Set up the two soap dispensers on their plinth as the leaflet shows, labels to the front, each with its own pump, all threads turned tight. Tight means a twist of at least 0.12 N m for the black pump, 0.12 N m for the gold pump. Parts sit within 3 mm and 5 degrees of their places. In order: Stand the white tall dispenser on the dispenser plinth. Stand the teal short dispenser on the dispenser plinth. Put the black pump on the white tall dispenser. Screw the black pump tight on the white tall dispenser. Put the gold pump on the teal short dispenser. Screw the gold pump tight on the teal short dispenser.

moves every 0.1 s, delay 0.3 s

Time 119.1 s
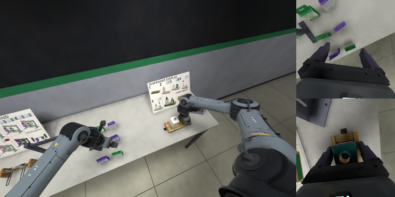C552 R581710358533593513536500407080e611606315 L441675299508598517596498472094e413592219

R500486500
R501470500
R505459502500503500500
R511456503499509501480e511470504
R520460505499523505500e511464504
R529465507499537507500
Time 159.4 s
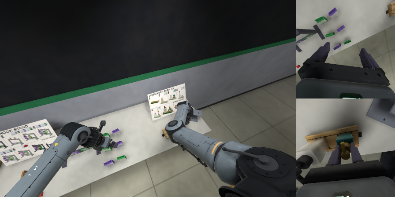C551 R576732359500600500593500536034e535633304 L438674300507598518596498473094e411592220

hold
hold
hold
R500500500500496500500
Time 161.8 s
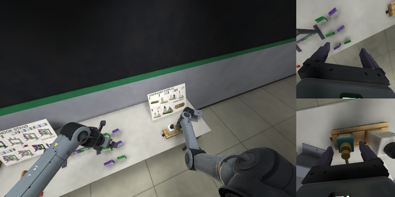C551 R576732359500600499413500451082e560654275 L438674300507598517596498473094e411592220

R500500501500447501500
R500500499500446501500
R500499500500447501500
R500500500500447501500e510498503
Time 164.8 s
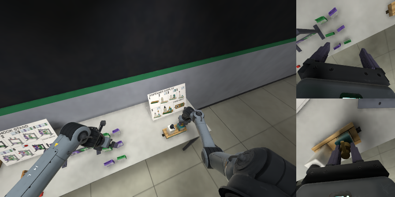C552 R578733353500600500600500491032e582653272 L440675295507598517596498472094e412593216

R500500500500554499500
R500500501500554500500
R500499500500554500500
R500499500500553499500e484501497
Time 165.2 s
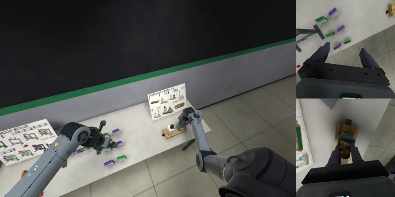C551 R576732359500600499551500414032e572654273 L438674300507598517596498473094e411592220

R500500501500553499500
R499500501500553499500
R500499501500553499500
R500499501500554500500
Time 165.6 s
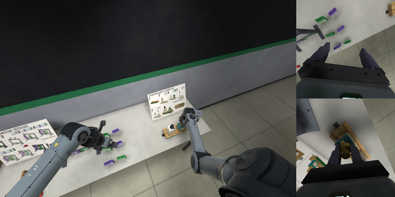C552 R578733353499600500479500402032e568656266 L440675295507598517596498472094e412593216

R500499501501554500500
R500500501500553499500
R500500501500553500500
R501499501500553500500e482493517
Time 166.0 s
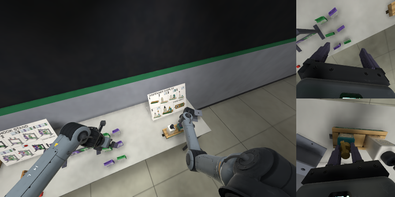C552 R578733353499600500413499450032e562655269 L440675295507598517596498472094e412593216

R500499500500553500500
R500499501500553499500
R500500501500553500500
R500499501500554500500
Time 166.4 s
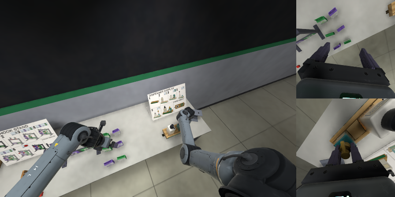C552 R578733353499600500405499531032e555653274 L440675295507598517596498472094e412593216

R500499501500554500500
R500499501500553500500
R500499501500553500500
R500499501500553500500
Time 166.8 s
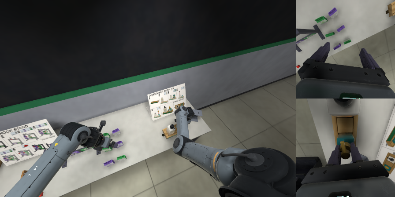C551 R576732359500600500459500591032e545647289 L438674300507598517596498473094e411592220

R500499501500553500500
R500499501500554500500
R500499501500554500500
R500499500500550500540
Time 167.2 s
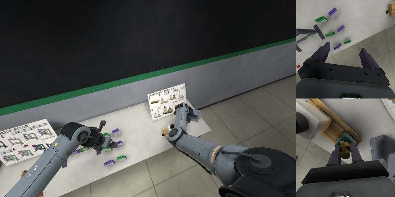C551 R576733359500600500540500592032e539640297 L438674300507598518596498473094e411592220

R500499500500530500540
R500499500500509500540
R500500500500501500540
R500500500500500500535
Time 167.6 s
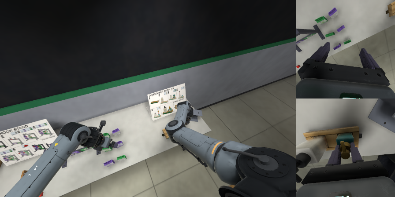C551 R576733359500600500592500539032e535633304 L438674300507598518596498473094e411592220

hold
hold
hold
R500500500500496500500
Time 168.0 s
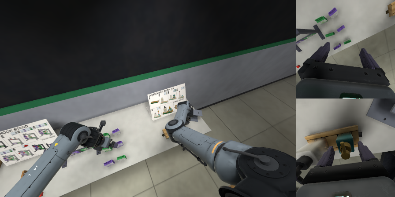C551 R576732359500600500593500536081e535632305 L438674300507598517596498473094e411592220

R500500501500477500500
R500500500500456500500
R500501499500447500500
R500501499500446500500
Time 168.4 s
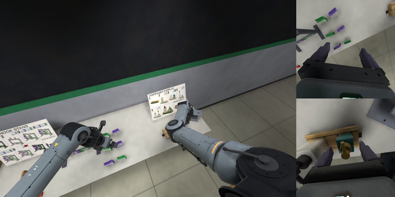C551 R576732359500600500590500543083e535633305 L438674300507598517596498473094e411592220

R500500500500447500500
R500500500500447501500
R500500500500446501500
R501500500500446500500
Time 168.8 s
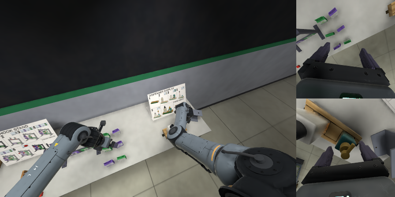C551 R576732359501600500522500598083e539640297 L438674300507598517596498473094e411592220

R500501500500447500500
R500500501500447501500
R501500500500446501500
R501500500501447500500
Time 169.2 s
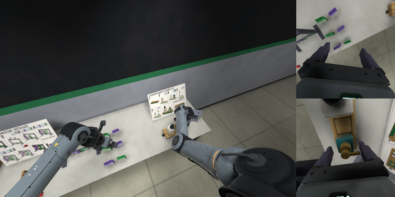C551 R576732359501600500451500587083e544645291 L438674300507598517596498473094e411592220

R500500500501447500500
R499500500500446501460
R500500500500447501460
R500500500500451500460
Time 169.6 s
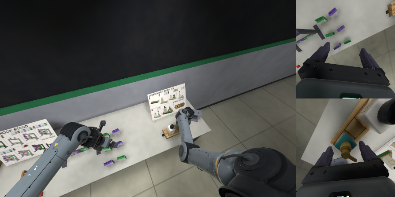C551 R576732360500600500402500521083e552651282 L438674300507598517596497473094e411592220

R500500500501470500500
hold
R500500501500499501460
R500500500500500500460
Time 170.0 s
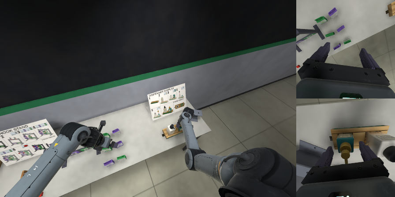C551 R576732359501600499415500448074e560654276 L438674300507598517596497473094e411592220

R501500500500501500460
R500500500500501500460
R500500501500500500468
hold
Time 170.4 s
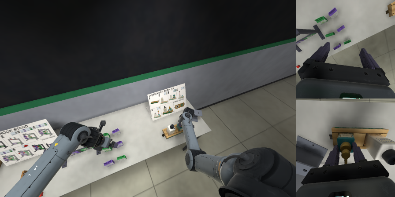C551 R576732359500600500416500445032e560654275 L438674300507598517596498473094e411592220

hold
R500500500500524500500
R500500500500547500500
R500500501500553500500
R500500500500554500500
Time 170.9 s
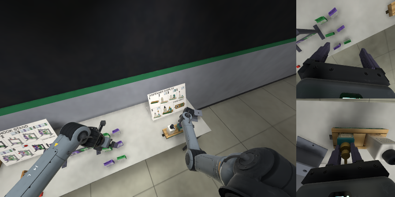C551 R576732359500600500414500450032e559654276 L438674300507598517596498473094e411592220

R500500500500554500500
R500500500500554500500e480488521
R500500501500554500500
R500500501500554500500
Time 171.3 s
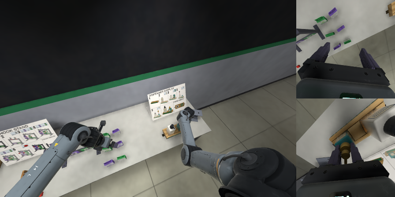C551 R576733359500600500402500519032e554652280 L438674300507598517596498473094e411592220

R500500500500554500500
R500500500500554500500
R500500500500554500500
R500500501500553500500
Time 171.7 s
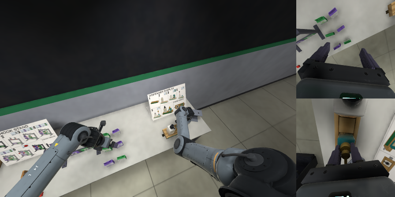C551 R576733359500600500449500586032e545646289 L438674300507598517596498473094e411592220

R500500501500553500500
R500500500500552500500
R500500500500542500500
R500500500500532500500
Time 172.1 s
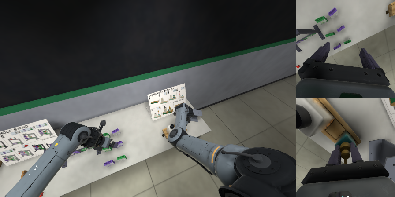C551 R576733359500600500530500595032e539640297 L438674300507598518596498473094e411592220

R500500501500528500500
R500500501500525500500
R500500500500516500500
hold
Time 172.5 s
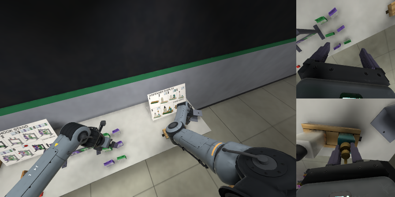C551 R576733359500600500585500553032e535633304 L438674300507598518596498473094e411592220

hold
hold
hold
hold
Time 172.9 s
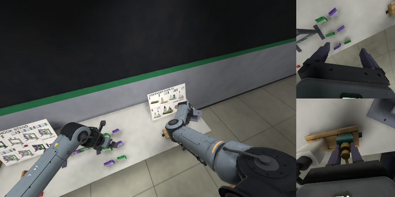C551 R576733359500600500593500536032e535632305 L438674300507598517596498473094e411592220

R501500499
hold
hold
R501500499500501500524
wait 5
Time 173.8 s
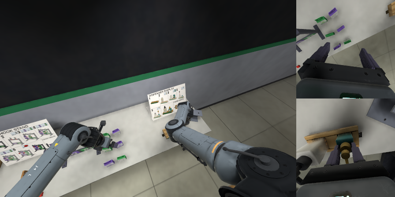C551 R576733359500600500593500536045e535632305 L438674300507598517596498473094e411592220

R499494500
R499482500
R500470501500500500538
R500460500
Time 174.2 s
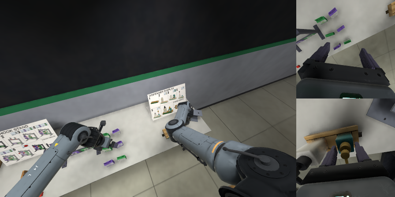C551 R576733359500600500593500536056e535632305 L438674300507598517596498473094e411592220

R500455500e484481510
R500454501e482469518
R499461501e485467519
R499472499e490473515
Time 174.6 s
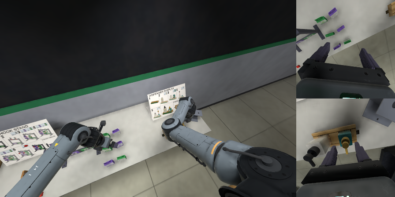C551 R576718359500600501593500536056e530629305 L438674300507598517596498473094e411592220

R500484498e494483509
Re498493504
hold
R500500500
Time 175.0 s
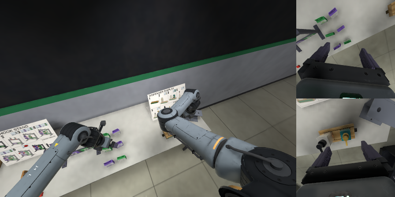C551 R576703359500600501593500536094e523617312 L438674300507598517596498473094e411592220

hold
hold
hold
hold
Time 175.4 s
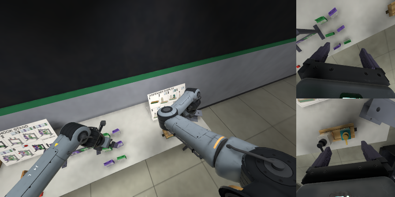C551 R576702359500600500593500536094e523615313 L438674300507598517596498473094e411592220

hold
hold
hold
hold
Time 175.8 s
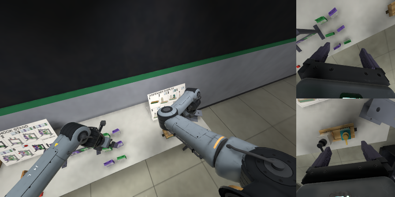C551 R576702359500600500593500536094e523615313 L438674300507598517596498473094e411592220

hold
hold
hold
hold
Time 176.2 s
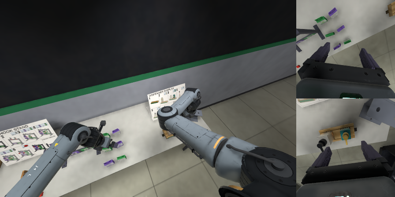C551 R576702359500600500593500536094e523615313 L438674300507598517596498473094e411592220

done
